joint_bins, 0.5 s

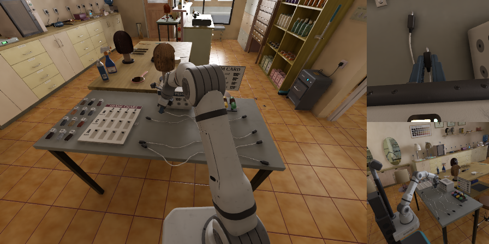R joints -18 40 80 21 50 -69, 680 261 62, 10 33 -94, 96 -28 1, 13. Torso joints 353. Base. Camera 6 147 609, 72 -2 -69, -3 -100 0

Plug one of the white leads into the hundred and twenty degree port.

129 109 154 110 100 207 0 128 128 128 128
